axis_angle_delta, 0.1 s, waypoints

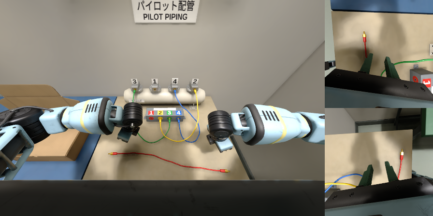R 359 -268 113, 8 -36 -93, -98 -20 -1, 35. L 402 182 116, 11 37 -92, 97 -24 2, 35. Base. Head 0 47. Camera 133 0 610, 68 0 -73, 0 -100 0

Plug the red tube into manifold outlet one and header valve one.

right position: -7.5 -1.0 -4.0; rotation: -0.02 0.07 -1.00 12.2
left position: -4.0 4.5 -4.0; rotation: 0.03 0.04 1.00 15.5
base: 0.0 0.0 0.0
head: -0.6 0.1
